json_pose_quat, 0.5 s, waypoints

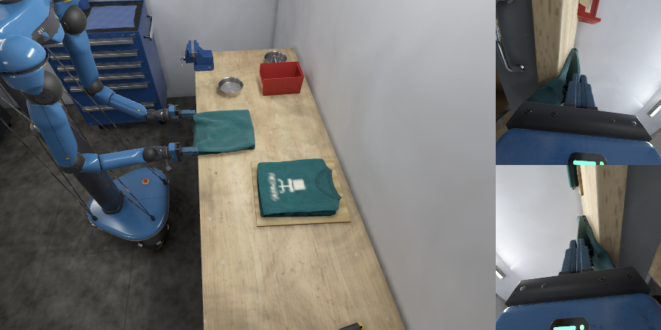R 509 -145 917, 100 -2 0, 0 -1 -100, 3. L 509 117 918, 100 -2 -1, 1 0 100, 3. Base. Camera 603 -1023 1991, 11 57 -81, 99 -15 3
{"right": {"position": [0.509, -0.145, 0.917], "rotation": [0.492, -0.497, 0.505, -0.506], "gripper": 0.003}, "left": {"position": [0.509, 0.117, 0.918], "rotation": [0.505, 0.507, 0.496, 0.492], "gripper": 0.003}, "base": [0.000, 0.000, 0.000]}

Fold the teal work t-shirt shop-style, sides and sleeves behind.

{"right": {"position": [0.509, -0.145, 0.919], "rotation": [0.492, -0.497, 0.506, -0.504], "gripper": 0.015}, "left": {"position": [0.510, 0.117, 0.919], "rotation": [0.503, 0.508, 0.496, 0.492], "gripper": 0.015}, "base": [-0.001, 0.000, 0.000]}
